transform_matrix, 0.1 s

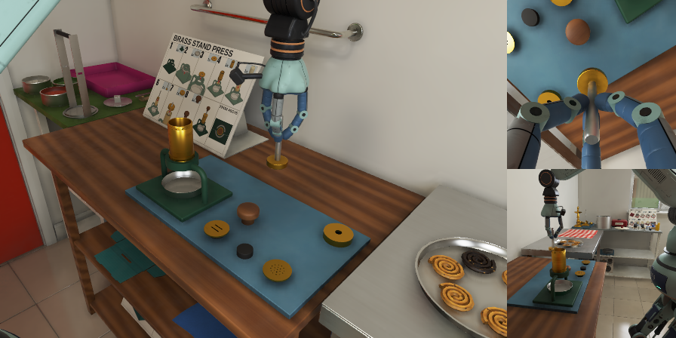R 560 -133 1004, 0 0 -100, 98 20 0, 7, tips 0 -11 147, 11 6 147, -9 5 147. Base. Camera -71 -401 1312, 77 40 -50, 48 -88 4
matrix: -0.195 0.981 -0.002 0.560 0.981 0.195 0.002 -0.133 0.002 -0.002 -1.000 1.004; gripper: 0.007; thumb: 0.000 -0.011 0.147; index: 0.011 0.006 0.147; middle: -0.009 0.005 0.147
base: 0.000 0.000 0.000

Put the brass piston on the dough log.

matrix: -0.403 0.915 -0.003 0.551 0.915 0.403 0.001 -0.089 0.002 -0.002 -1.000 1.027; gripper: 0.000; thumb: 0.000 -0.003 0.143; index: -0.001 -0.002 0.140; middle: 0.001 -0.001 0.141
